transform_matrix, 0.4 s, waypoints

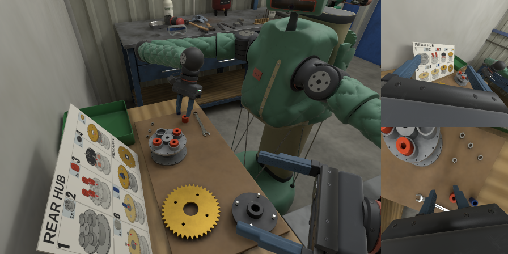R 570 2 94, 28 14 -95, 43 -90 0, 42. L 714 551 346, 59 -80 -7, -79 -60 12, 110. Camera 883 673 616, -35 -69 -63, -88 47 -1
right matrix: 0.858 0.431 0.279 0.570 0.409 -0.902 0.138 0.002 0.311 -0.004 -0.950 0.094; gripper: 0.042
left matrix: 0.138 -0.793 0.593 0.714 0.015 -0.597 -0.802 0.551 0.990 0.120 -0.070 0.346; gripper: 0.110

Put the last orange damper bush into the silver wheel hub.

right matrix: 0.872 0.407 0.272 0.546 0.390 -0.913 0.117 -0.030 0.296 0.004 -0.955 0.068
left matrix: 0.137 -0.793 0.594 0.715 0.015 -0.597 -0.802 0.551 0.990 0.119 -0.070 0.346
